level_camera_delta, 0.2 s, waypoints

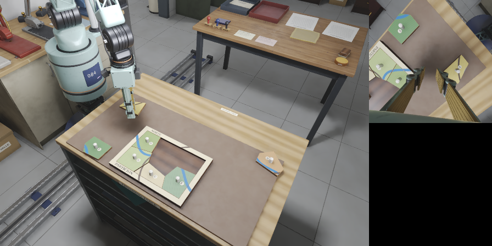R -229 782 839, 0 100 -2, -9 2 100, 40. Base. Camera 882, 1 72 70, 100 -1 0

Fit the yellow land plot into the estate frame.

R492501554503509500500 B500500500
